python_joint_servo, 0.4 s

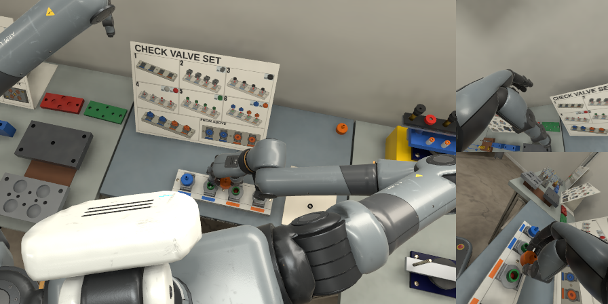R joints 24 79 -72 134 40 -28 9, 364 -138 82, 0 0 -100, 42 91 0, 26, tips 16 25 123, 25 67 124, 6 68 124, -14 43 56. L joints 84 46 -50 100 62 -97 65, 624 47 506, 0 0 -100, -100 0 0, 96, tips 17 13 122, 29 -106 123, 6 -107 125, -18 -107 121. Torso joints 796. Camera 24 -73 1032, 41 -9 -91, -21 -98 0
right.servo_j([0.420, 1.372, -1.255, 2.339, 0.702, -0.489, 0.158])
right.gripper.move(0.026)
right.move_thumb(0.016, 0.025, 0.123)
right.move_index(0.025, 0.067, 0.124)
right.move_middle(0.006, 0.068, 0.124)
right.move_ring(-0.014, 0.043, 0.056)
left.servo_j([1.464, 0.799, -0.879, 1.753, 1.079, -1.690, 1.126])
left.gripper.move(0.096)
left.move_thumb(0.017, 0.013, 0.122)
left.move_index(0.029, -0.106, 0.123)
left.move_middle(0.006, -0.107, 0.125)
left.move_ring(-0.018, -0.107, 0.121)
torso.move(0.796)

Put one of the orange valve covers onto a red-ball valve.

right.servo_j([0.359, 1.466, -1.264, 2.364, 0.688, -0.406, 0.128])
right.gripper.move(0.012)
right.move_thumb(0.022, 0.055, 0.112)
right.move_index(0.024, 0.052, 0.120)
right.move_middle(0.006, 0.052, 0.118)
right.move_ring(-0.013, 0.042, 0.057)
